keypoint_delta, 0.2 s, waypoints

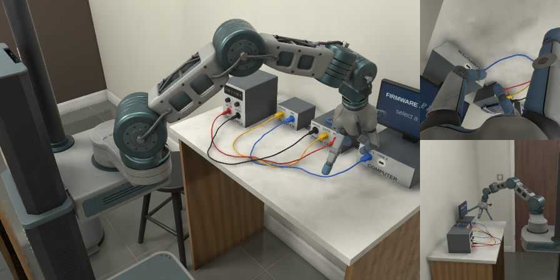R 367 591 884, 22 94 25, -63 -6 78, 28, tips 0 -24 158, 124 0 138, 0 23 158, -124 0 138. Base. Camera 701, -3 53 85, 100 5 0

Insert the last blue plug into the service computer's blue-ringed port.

R435473494549490444498506519t500476500i500500500m500524500r500500500 B500500500
